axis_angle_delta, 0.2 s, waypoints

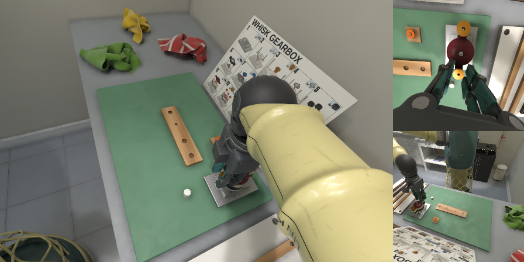R 725 -310 936, 0 0 -100, -56 -83 0, 26. Base. Camera 498 -362 1361, 49 35 -80, 70 -71 12

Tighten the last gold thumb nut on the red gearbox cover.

position: -0.1 0.0 0.1; rotation: 0.00 0.00 1.00 25.0
base: 0.0 0.0 0.0
